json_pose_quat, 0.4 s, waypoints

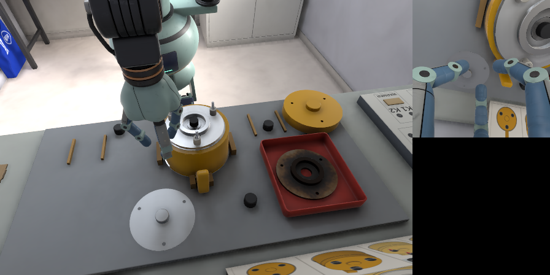R 543 10 145, 0 0 -100, 27 96 0, 38, tips 0 -27 147, 23 13 147, -23 13 146. Base. Camera 881 52 518, -66 9 -74, 16 99 -2
{"arm": {"position": [0.543, 0.010, 0.145], "rotation": [0.001, -0.138, -0.990, -0.001], "gripper": 0.038, "thumb": [0.000, -0.027, 0.147], "index": [0.023, 0.013, 0.147], "middle": [-0.023, 0.013, 0.146]}, "base": [0.000, 0.000, 0.000]}

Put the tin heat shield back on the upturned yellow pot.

{"arm": {"position": [0.629, -0.010, 0.062], "rotation": [-0.006, 0.009, -1.000, 0.001], "gripper": 0.039, "thumb": [0.000, -0.028, 0.146], "index": [0.024, 0.014, 0.146], "middle": [-0.024, 0.014, 0.146]}}
